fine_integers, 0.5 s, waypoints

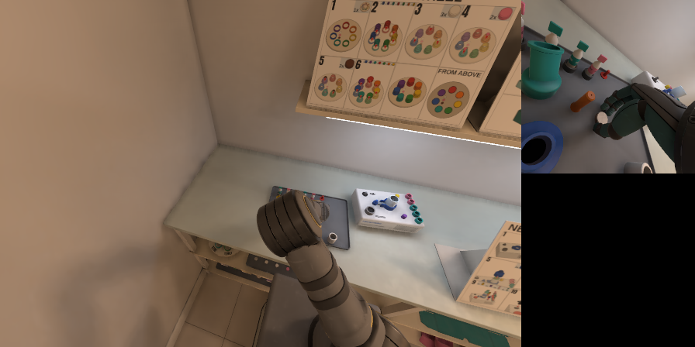R 458 68 16, 1 0 -100, 86 -50 1, 24, tips 13 20 104, 21 58 106, 5 56 105. Base. Head 17 49. Camera 14 182 734, 63 19 -75, 29 -96 0
45793,6825,1614,27215,15611,112,2425,1324,2009,10419,2055,5779,10566,531,5608,10497,0,0,0,2988,8490

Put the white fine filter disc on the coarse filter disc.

45676,6880,1370,27190,15725,-4,1537,1316,2173,10411,2000,5001,10516,532,5434,10522,-24,-75,0,2988,8490
